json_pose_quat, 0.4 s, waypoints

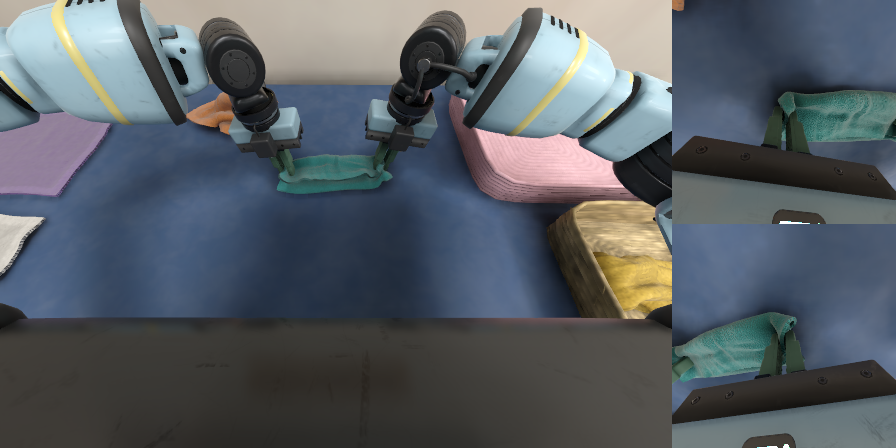R 556 -96 22, 1 15 -99, -4 -99 -15, 7. L 542 104 20, 1 -15 -99, -4 -99 15, 7. Base. Head 0 61. Camera 212 0 376, 49 0 -87, 0 -100 0
{"right": {"position": [0.556, -0.096, 0.022], "rotation": [0.075, -0.997, 0.021, -0.003], "gripper": 0.007}, "left": {"position": [0.542, 0.104, 0.020], "rotation": [0.074, 0.997, -0.021, 0.004], "gripper": 0.007}, "base": [0.000, 0.000, 0.000], "head": [0.001, 1.066]}

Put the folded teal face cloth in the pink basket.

{"right": {"position": [0.588, -0.096, 0.133], "rotation": [0.108, -0.992, -0.003, -0.058], "gripper": 0.005}, "left": {"position": [0.584, 0.106, 0.133], "rotation": [0.109, 0.992, 0.003, 0.056]}}
